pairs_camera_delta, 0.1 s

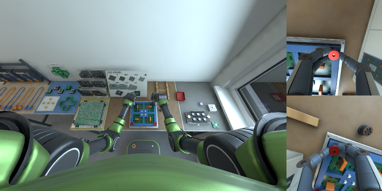R 116 74 1012, 0 51 86, 41 78 -47, 17, tips 0 -19 144, 12 15 145, -12 16 145. L -104 71 1012, -1 50 87, 5 -86 50, 17, tips 0 18 145, 12 -16 146, -12 -16 146. Base. Head 0 60. Camera 1815, 0 -50 -87

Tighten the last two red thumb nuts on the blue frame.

R: position x=-1 y=-2 z=-1 rotation rx=+1.1 ry=+1.7 rz=+3.2 grip=-15 thumb thumb_x=+0 thumb_y=+13 thumb_z=-5 index index_x=+0 index_y=-9 index_z=-3 middle middle_x=+0 middle_y=-8 middle_z=-3 | L: position x=+0 y=-2 z=-1 rotation rx=+0.6 ry=+2.1 rz=+2.6 grip=-15 thumb thumb_x=+0 thumb_y=-14 thumb_z=-5 index index_x=+0 index_y=+9 index_z=-3 middle middle_x=+0 middle_y=+11 middle_z=-4 | base forward=+0 left=+0 turn_left=+0.0 | head pan=-0.1 tilt=+0.0
